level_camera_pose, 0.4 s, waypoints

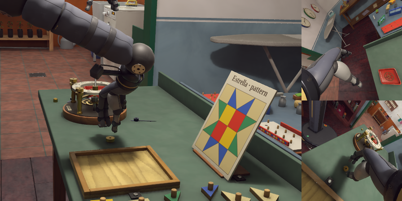R -88 380 1067, 0 100 1, -56 -1 83, 31, tips 15 24 124, 24 70 125, 6 70 126, -10 40 66, -22 39 60. L -175 121 1622, 0 100 0, -83 0 -56, 96, tips 15 12 123, 21 -106 124, 4 -106 125, -13 -107 122, -28 -104 102. Base. Camera 1230, 1 28 96, 100 -5 0
R478595517500600501444499583031t500500500i500500500m500500500r500500500l500500500 L456530655500600500417500444096t500500500i500500500m500500500r500500500l500500500 B500500500

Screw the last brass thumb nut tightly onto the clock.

R478604516501600500444500583032 L456530656
